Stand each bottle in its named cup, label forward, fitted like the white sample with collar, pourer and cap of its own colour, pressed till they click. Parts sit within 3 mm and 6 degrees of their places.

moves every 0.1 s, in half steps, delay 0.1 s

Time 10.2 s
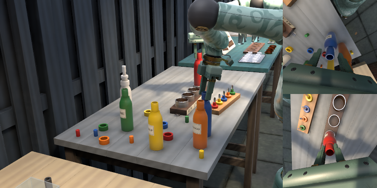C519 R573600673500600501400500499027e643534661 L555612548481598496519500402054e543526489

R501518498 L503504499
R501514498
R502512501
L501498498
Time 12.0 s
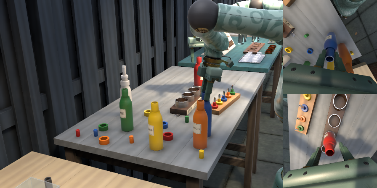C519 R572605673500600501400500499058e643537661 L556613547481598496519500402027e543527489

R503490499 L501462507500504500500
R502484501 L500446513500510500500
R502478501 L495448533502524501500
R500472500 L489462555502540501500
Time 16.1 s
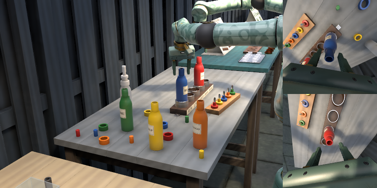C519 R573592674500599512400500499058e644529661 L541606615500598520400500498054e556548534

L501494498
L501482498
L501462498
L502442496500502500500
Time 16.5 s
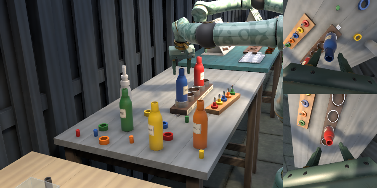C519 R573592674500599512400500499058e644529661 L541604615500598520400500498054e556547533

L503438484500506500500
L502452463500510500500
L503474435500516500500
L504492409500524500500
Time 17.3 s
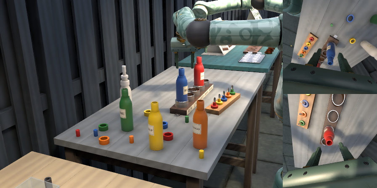C519 R573592674500599512400500499058e644529661 L543593591504598520402500521054e544543508

L510512380498534499500
L508510379498534499500
L510510380498532499500
L510510380498532499500
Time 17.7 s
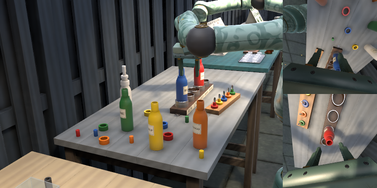C519 R573592674500599512400500499058e644529661 L545595567508598518410499544054e542545484

L510510380498534499500
L508512379497534501500
L509512386498532499500
L509514395498530499500
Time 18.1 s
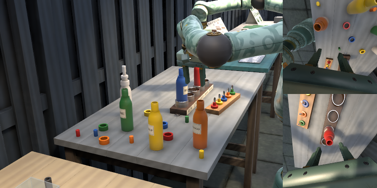C519 R573592674500599512400500499058e644529661 L547597542512598516423499563054e547547461

L506518419498522499500
L504524451498514499500
L502522477
hold
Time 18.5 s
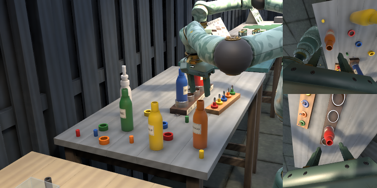C519 R573592673500599513400500499058e644529661 L548601525514598513434499575054e554548447

hold
hold
L501494498500506500500
L501488498500514500500
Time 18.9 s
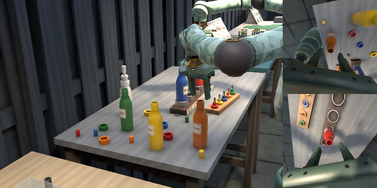C519 R573592674500599512400500499058e644529661 L548602524515598513435500576054e554548446

L500484500499524502500
L502484501499532502500
L503490499500536500500
L503496499500538500500
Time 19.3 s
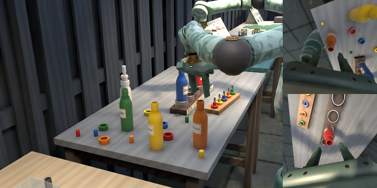C519 R573592674500599513400500499058e644529661 L548599524516598510448500585054e553548448

L501498498500538500500
L503498499500538500500
L503502499500538500500
L503508499500536500500
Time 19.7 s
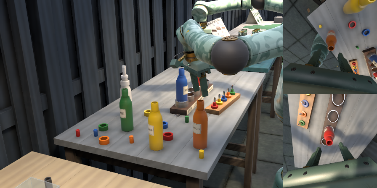C519 R573592674500599513400500499058e644529661 L548599524519598505476500597054e552549451

L500516500500526500500
L500520500499516502500
L501512498500508500500
hold
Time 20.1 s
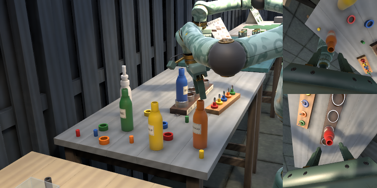C519 R573592674500599513400500499058e644529661 L548602524519598501493500600054e551550452

L500500500500500500500
hold
L502502501
L502512501
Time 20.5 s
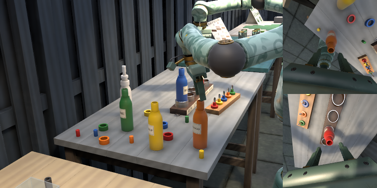C519 R573592674500599513400500499058e644529661 L548602524520598501494500600054e551551452

L501526503
L501536503
L501542503
L500534500
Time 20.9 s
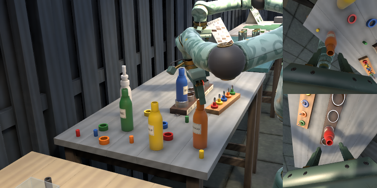C519 R573592674500599513400500499058e644529661 L549607524520598501494500600054e551553453

L500524500
hold
hold
hold
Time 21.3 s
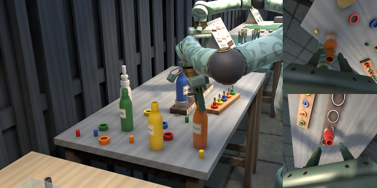C519 R573592674500599513400500499058e644529661 L548613525520598501494500600054e551556453

L501500498
R501500498500500500510 L501500498500500500460
L502500501500500500460
L502498501500500500467
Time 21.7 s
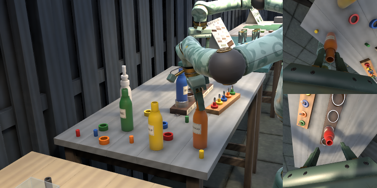C519 R573592674500599512400500499068e644529661 L548613524520598501494500600026e552556453

hold
R502498501
R502496501 L500488500
R502494501 L502474501
R500494500 L502452505500496500500
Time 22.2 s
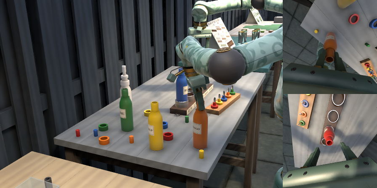C519 R573592674500599512400500499068e644529661 L548612524520598501494500600026e551555453

R501492498 L502438514500488500500
R501490498 L504432538502472501500
R502490501 L505432558502456501500
R502492501 L505428576500444500500
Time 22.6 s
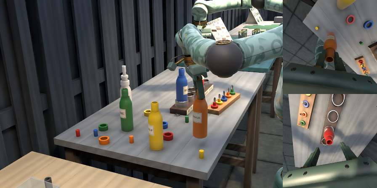C519 R573591673500599513400500499068e644528661 L549601528519598503484500599026e550550455

L507426586500436500500
L507424590501434498500
L507424590501432498500
L506424588500432500500
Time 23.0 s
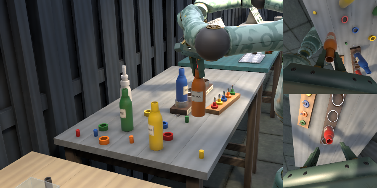C519 R573590674500599513400500499068e644527661 L550584548516598511438501579026e543538472

L507426586502434501500
L506436574502444501500
L504448560502454501500
R501498498 L503464539503468499500
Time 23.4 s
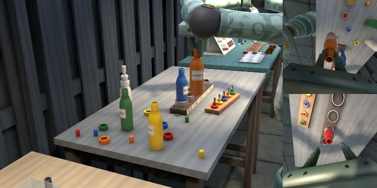C519 R573590674500599512400500499068e644527661 L550572563509598516412500548026e543529483

L502476523501480498500
L502488510500490500500
hold
hold
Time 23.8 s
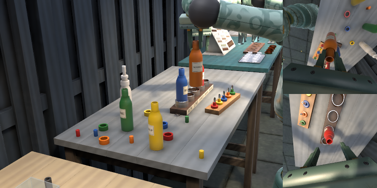C519 R573590674500599512400500499068e644527661 L550567569507598518405500532026e544524488

hold
B501501502
B503503508
B506507516
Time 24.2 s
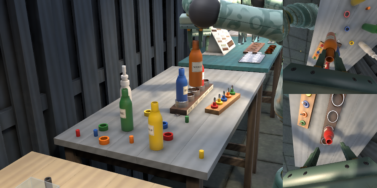C519 R572590673500599512400500498068e644527661 L550566569506598518405500532026e544524488

B509512525
R497498496 B512516534
B515519542
B518522549
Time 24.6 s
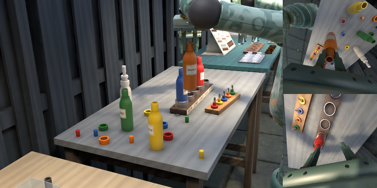C519 R554590663499599512400500490068e630527657 L541567557505598519403500524026e542524478

B520525555
B521527560
B522529564
B523531567
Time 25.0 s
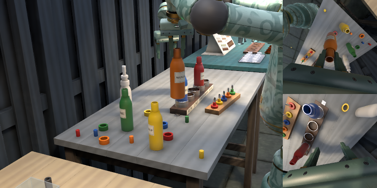C519 R518590635497599512404500472068e590527641 L525567528501598519400500505026e541524448

B524532569
B524532569
B524531567
B523530565
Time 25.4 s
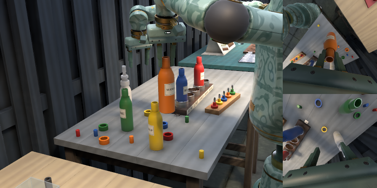C519 R489590602495599511411500455068e564527625 L515567499498598519401500488026e544524426

B522528562
B520526558
B518524552
B516521545
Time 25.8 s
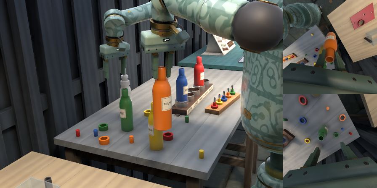C519 R467590565493599510420500440068e535527599 L510567468494598519404500470026e552524401

B514517538
L503496504 B511513530
B508509521
B504505511
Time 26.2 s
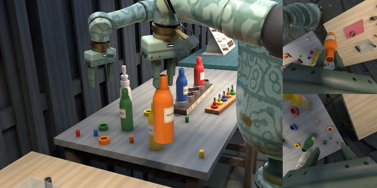C519 R457590541492599509426500432068e520527581 L510567449493598518408500461026e559524385

hold
hold
hold
hold
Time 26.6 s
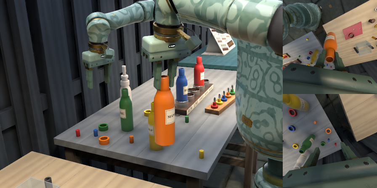C519 R456590539491599509427500431068e518527578 L510566448492598518409500460026e560524383

hold
hold
hold
R502506501500496500500
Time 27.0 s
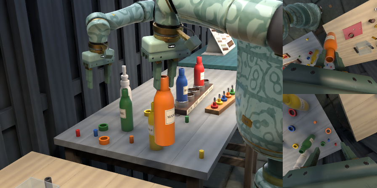C519 R456590539492599509427500431068e518527578 L510567447492598518408500460026e560524383

R500518500500492500500
R500536500500484500500
R500550500499476502500
R499564502499468502500
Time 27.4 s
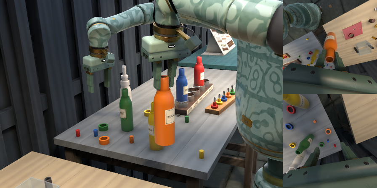C519 R456595539491599508433500425068e517529578 L510567447492598518408500460026e560524383

R499574502500464500500
R500578500498462499500
R500578500498462499500
R499578502499462502500
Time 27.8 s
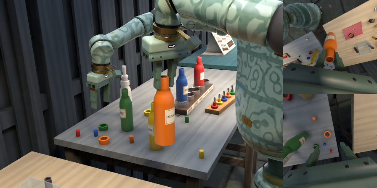C519 R455613539489599505458500409068e517540579 L510567447492598518408500460026e560524383

R500578500499462502500
R500578500500462500500
R500578500500462500500
R500576500499464502500
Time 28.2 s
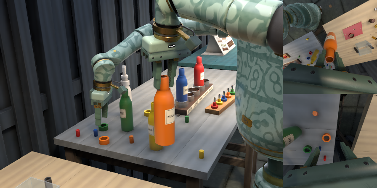C519 R455628539489599502482500402068e516546578 L510567448492598518408500460026e560524383

R500570500499470502500
R500552500499480502500
R502534501500490500500
R502516501500496500500
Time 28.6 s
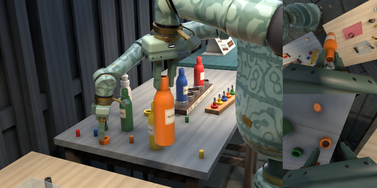C519 R455642539488599500501500400068e517556574 L510567448492598518408500460026e560524383

hold
hold
hold
R502502510
R503508517
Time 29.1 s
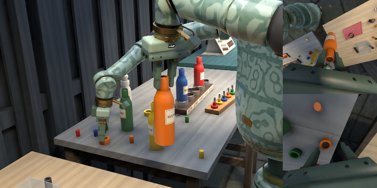C519 R455643540488599500502500400068e517557575 L510567447492598518408500460026e560524383

R503512517
R501516512
R502520505
R502522501
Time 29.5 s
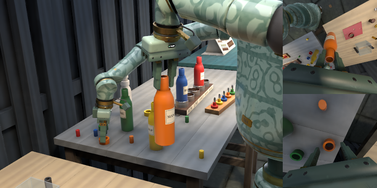C519 R455646543488599500502500400068e517558575 L510567448492598518408500460026e560524383

R500518500
R500510500
R500504500
hold
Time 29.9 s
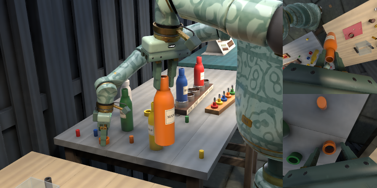C519 R455649543488599500502500400068e517561574 L510567448492598518408500460026e560524383

hold
hold
R502498501500500500460
R502498501500500500460
R502498501500500500460
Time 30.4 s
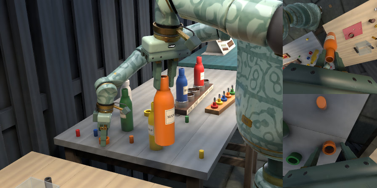C519 R455649543488599500502500400053e517561574 L510567447492598518408500460026e560524383

R502500501500500500490
R500494500500500500490 L502496501500498500500
R500484500500500500490 L498492504500496500500
R503464499 L495488506500490500500
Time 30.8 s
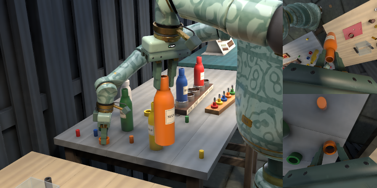C519 R455649543488599500502500400041e517561574 L510566448492598518409500459026e560524383

R506444501 L490482511500482500500
R513422502 L489474514500476500500
R520406501 L486470515500472500500
R525394499 L485470517500470500500
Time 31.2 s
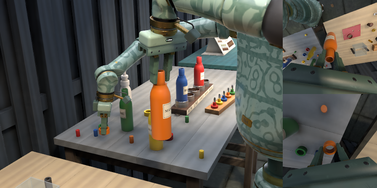C519 R457636543488599500502500400041e518553579 L508563450490598516415500447026e559520386

R529390496 L483470516502470501500
R529390496 L483470516499470502500
R528392498 L483470516499470502500
R528396498 L485470517500470500500
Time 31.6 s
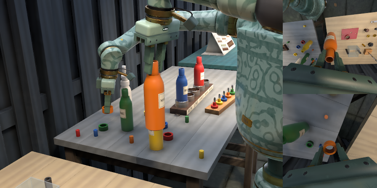C519 R462613542487599499502499400041e520540588 L504557453487598513429500429026e558514391

R528402498501500498500 L486472515500472500500
R521420497 L488476512500476500500
R514446498 L491482509500484500500
R507470499 L496488505502490501500
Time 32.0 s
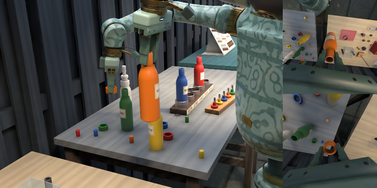C519 R467595541488599499502499400041e524530592 L501552456485598510444500417026e557509396

hold
hold
hold
B500499498
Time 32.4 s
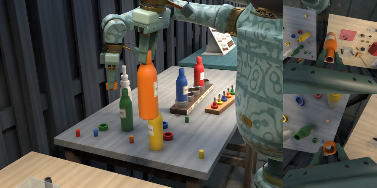C519 R467593541488599499502500400041e524528592 L500551456484598511447500415026e557508397

B499495493
B498490485
B497484476
B496478467
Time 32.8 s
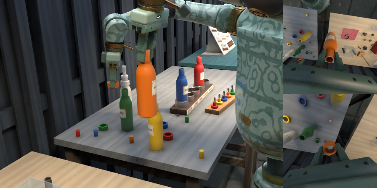C519 R469593548488599500499500400041e526528596 L499551462484598511444501417026e555508400

B494473459
B493468452
R504498502 B492464446
B491460439
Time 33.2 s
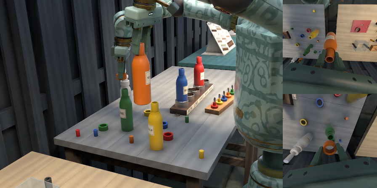C519 R476593578488599501486500401041e538528617 L496551489486598513434501425026e544508419

B490456434
B489453429
B488450426
B487449423
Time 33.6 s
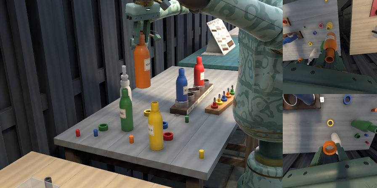C519 R496593623489599504467500406041e563528647 L497551532489598516421501439026e532508452

R504498500 B487448421
B487447420
B487447420
B487448422
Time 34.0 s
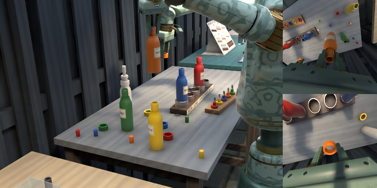C519 R530593670490599506446500416041e601528677 L510551581493598518409501459026e525508495

B488449424
B488451427
B489454430
B490457435
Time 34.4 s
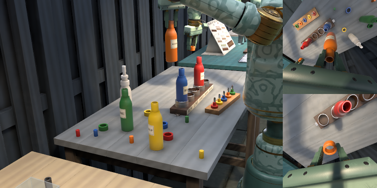C519 R572593705491599508429499430041e643528698 L533551623497598519402500480026e529508536

B491461441
B492465447
B493469453
B494474461
